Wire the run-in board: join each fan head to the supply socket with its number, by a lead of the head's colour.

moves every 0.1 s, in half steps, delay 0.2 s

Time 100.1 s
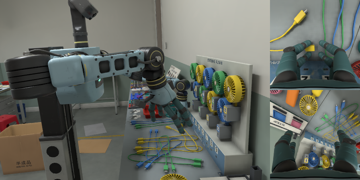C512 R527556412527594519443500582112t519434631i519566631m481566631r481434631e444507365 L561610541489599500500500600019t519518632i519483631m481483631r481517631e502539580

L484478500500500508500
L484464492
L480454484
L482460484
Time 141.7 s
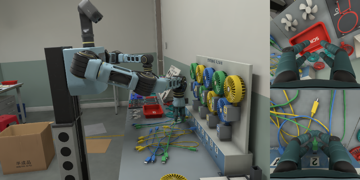C512 R559603535498600500499500600000t519496630i519504631m481513631r481487631e509536478 L522575610500600500548500587025t518521631i519480631m481479631r481521631e460516656

hold
hold
R506500498500502502500
R512500498498502504500
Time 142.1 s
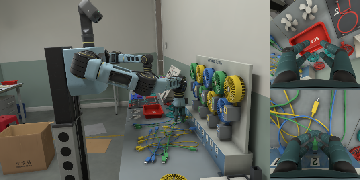C512 R559603535498600500499500600000t519496630i519504631m481513631r481487631e509536478 L522575610500600500548500587025t518521631i519480631m481479631r481521631e460516656

R518502498
R520502496
R518504498
R518506498
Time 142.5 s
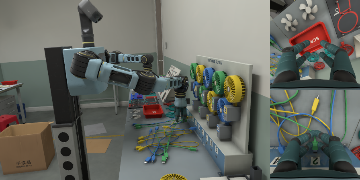C512 R561603535496600499499501600000t519496630i519504631m481513631r481487631e509536481 L522575610500600500548500587025t518521631i519480631m481479631r481521631e460516656

R516504498
R518502498
R518500498
R520500498
